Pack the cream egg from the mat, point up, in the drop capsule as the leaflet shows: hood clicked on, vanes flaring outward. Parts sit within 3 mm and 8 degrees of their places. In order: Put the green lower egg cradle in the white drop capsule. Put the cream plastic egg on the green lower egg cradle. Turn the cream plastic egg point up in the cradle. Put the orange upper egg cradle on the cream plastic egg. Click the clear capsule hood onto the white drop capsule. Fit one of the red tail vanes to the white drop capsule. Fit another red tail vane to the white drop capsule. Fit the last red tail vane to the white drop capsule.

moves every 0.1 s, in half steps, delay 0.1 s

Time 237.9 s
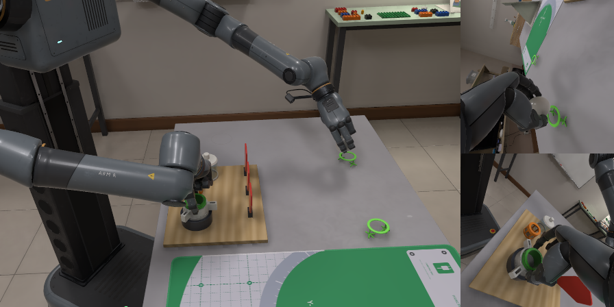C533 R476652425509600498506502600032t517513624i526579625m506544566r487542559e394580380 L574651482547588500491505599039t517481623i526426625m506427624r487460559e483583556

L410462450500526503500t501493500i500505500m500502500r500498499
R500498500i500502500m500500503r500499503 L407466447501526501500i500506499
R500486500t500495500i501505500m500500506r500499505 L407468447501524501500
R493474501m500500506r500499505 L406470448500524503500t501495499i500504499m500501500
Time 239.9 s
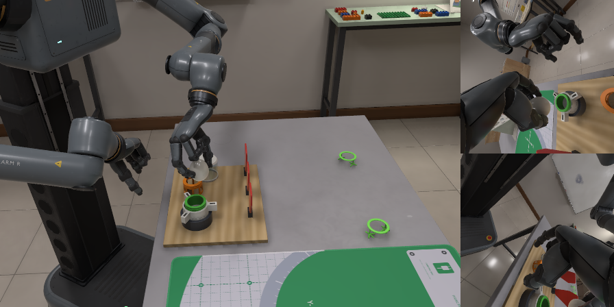C533 R442643434534594508491495599044t517505623i527587625m506544575r487540566e357569374 L477632427528590467573503569039t517482624i526426625m506427624r487459561e481589547

L485542492500504500500t500496499
L496528498500502500500t500497499m500500501r500500501
L499516501
Lt501496500m500501500
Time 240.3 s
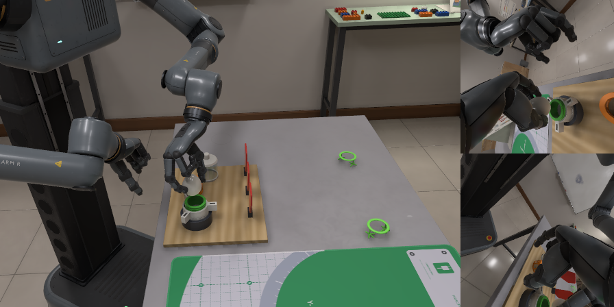C533 R442643434534594508491495599044t517505623i527587625m506544575r487540566e357569374 L474640425527590466575503566039t517482623i526426625m506426625r487459561e479591544

Lt501494500i500504500m500502499
Lr500500499
hold
Lt500496499
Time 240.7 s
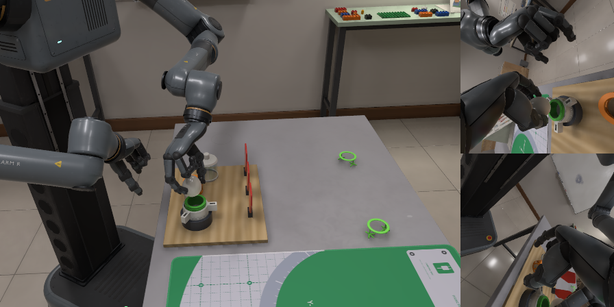C533 R442643434534594508491495599044t517505623i527587625m506544575r487540566e357569374 L474641425527590466575503566039t517482624i526426625m506427624r487459561e479592544

Li500503499m500501500
Lt500497499m500499500r500500501
Lt501498500r500500502
L503506500499500499500t501496500
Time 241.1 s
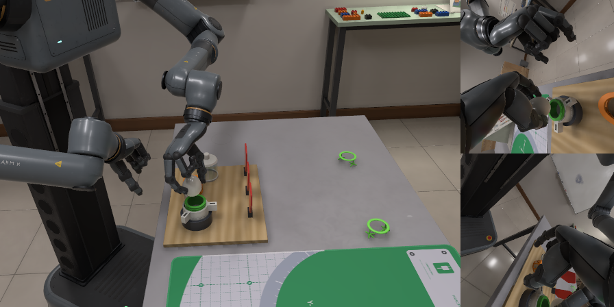C533 R442643434534594508491495599044t517505623i527587625m506544575r487540566e357569374 L474641425527590466575503566039t517482623i526426625m506427624r487459561e479592544

L506514500497500500500t501493500i500504500m500502500
L506518500497500500500t501491499i500505499m500503499r500500498
L504516502497500500500
L501514501t500494499r500500497
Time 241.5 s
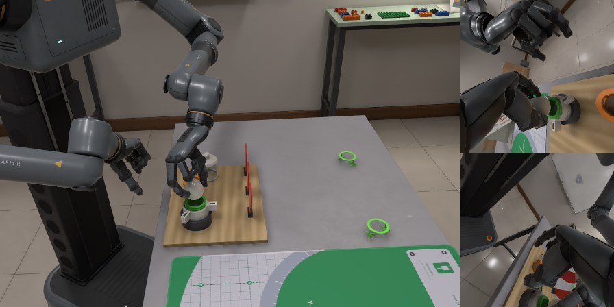C533 R442643434534594508491495599044t517505623i527587625m506544575r487540566e357569374 L475643425527590465575504566038t517481624i526426625m506427624r487459561e478592544

L500516500t500495499i500504499m500501500r500499498
L500516500t500496500i500504500r500499499
L500514500r500500501
L500510500t501494499
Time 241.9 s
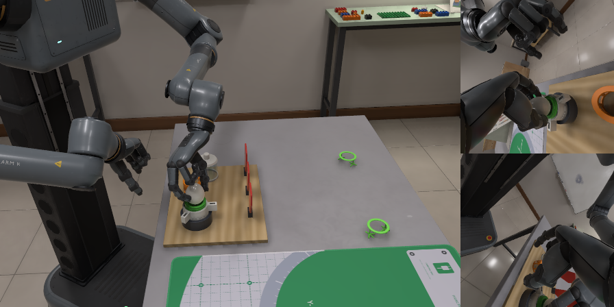C533 R442643434534594508491495599044t517505623i527587625m506544575r487540566e357569374 L475647425527589464575504566039t517482624i526426625m506427624r487458559e478593544

L499508501t501495499
Lt501496499i500503499r500500501
Lr500500501
Lt500497500m500500501r500500502
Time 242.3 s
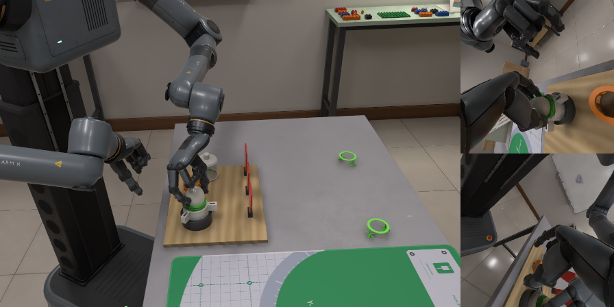C533 R442643434534594508491495599044t517505623i527587625m506544575r487540566e357569374 L475648425527589464575504566039t517482623i526426625m506427624r487459561e477594544

Lt500495500m500501500
Li500503500
Lt500498500i500501500r500500499
Lt500501500i500499500m500499500
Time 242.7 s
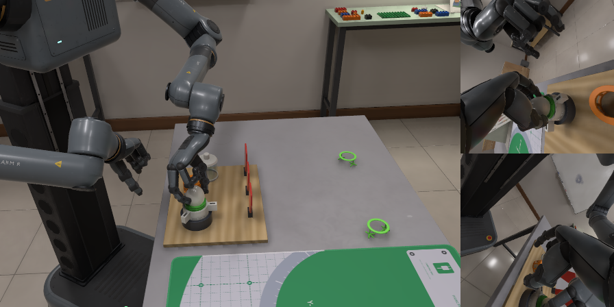C533 R442643434534594508491495599044t517505623i527587625m506544575r487540566e357569374 L475648425527589464575504566039t517482624i526426625m506427625r487459562e477594544

Lt500502500i500499500m500498500
Lt500502500i500498500m500497500
Lt500503500i500497500m500497500
Lt500504500i500495500m500495500r500500501
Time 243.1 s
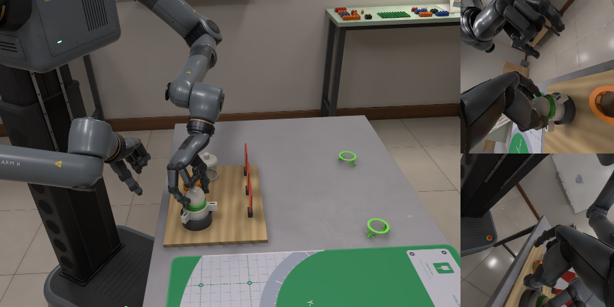C533 R442643434534594508491495599044t517505623i527587625m506544575r487540566e357569374 L475648425527589464575504566043t517484624i526424625m506424625r487459561e477594544

Lm500495500r500501503
Li500497500r500501504
Lr500501504
L500498500i500499500
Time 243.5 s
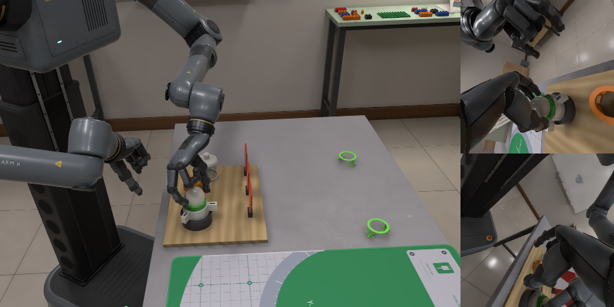C533 R442643434534594508491495599044t517505623i527587625m506544575r487540566e357569374 L475648425527589464575504566051t517487624i527420625m506419625r487460564e477594544

L500486500
L501470501t500496500i500503500m500503500r500500501
L505456506500496503500t500491500i499509500m500509500
L512454513501490507500t500488500i499512500m500512500
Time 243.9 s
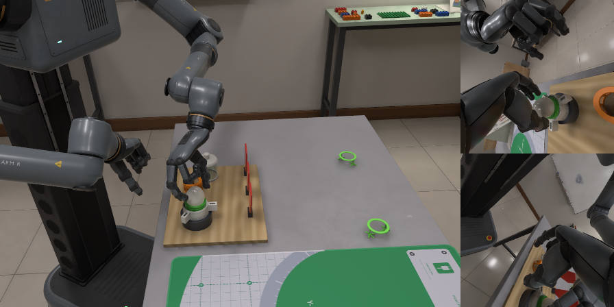C533 R442643434534594508491495599044t517505623i527587625m506544575r487540566e357569374 L475644425527589464574504567049t517486624i526421625m506420625r487460566e478593545

L520464525504480513500t500488500i499511500m500512500
L528480537504474519500t500497500i500501500m500502500
L532488541503470521500t501493498i500503499m500503499r500500497
R501500501 L534490542503470521500t500498500i500502500m500502500r500499500
